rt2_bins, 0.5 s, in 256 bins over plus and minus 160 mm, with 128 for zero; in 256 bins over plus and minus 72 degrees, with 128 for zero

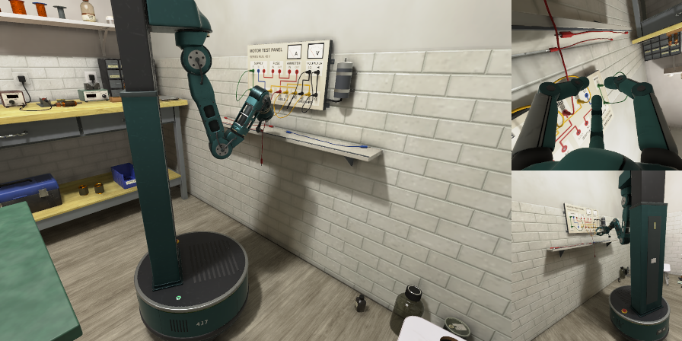R 388 199 919, 9 97 -22, -64 22 74, 28, tips 0 -23 153, 19 11 152, -19 11 153. Base. Camera -40 -1054 1133, 30 88 -37, 95 -32 1

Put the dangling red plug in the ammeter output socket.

0 131 130 29 106 175 65 206 128 128 128 128 128 128 128 128 128 128 128 128
